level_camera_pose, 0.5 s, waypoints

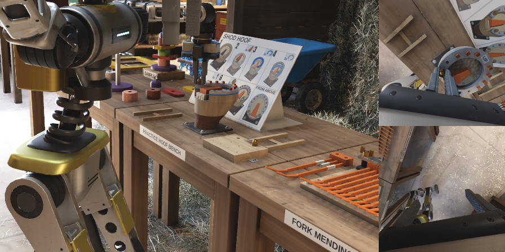R -7 69 674, 0 100 0, -24 0 -97, 110. L 44 303 1488, 0 100 0, 95 0 -30, 14. Base. Camera 452, 1 29 96, 100 -4 0
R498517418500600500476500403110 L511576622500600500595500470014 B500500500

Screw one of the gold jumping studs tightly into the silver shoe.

R498517419 L511576622500600500511500401000
